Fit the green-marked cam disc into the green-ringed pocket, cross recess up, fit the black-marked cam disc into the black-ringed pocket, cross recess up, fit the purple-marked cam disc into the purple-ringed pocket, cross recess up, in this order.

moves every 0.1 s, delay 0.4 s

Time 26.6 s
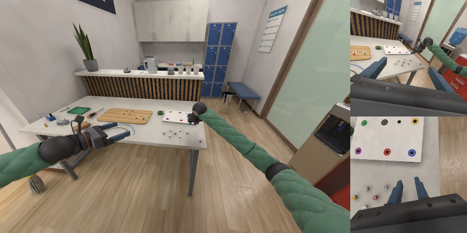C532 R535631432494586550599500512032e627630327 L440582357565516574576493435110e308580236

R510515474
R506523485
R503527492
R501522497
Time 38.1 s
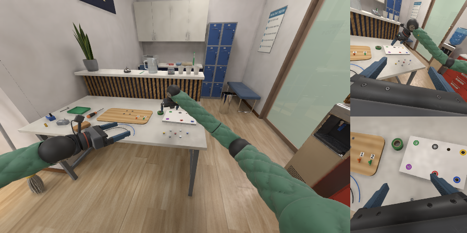C532 R489611453484587548595500531110e587614353 L440582357565516574576493435110e308580236

hold
hold
hold
hold
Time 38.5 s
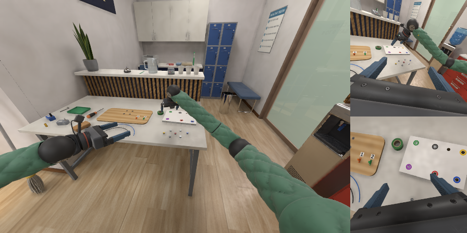C532 R489611453484587548595500531110e587614353 L440582357565516574576493435110e308580236

done
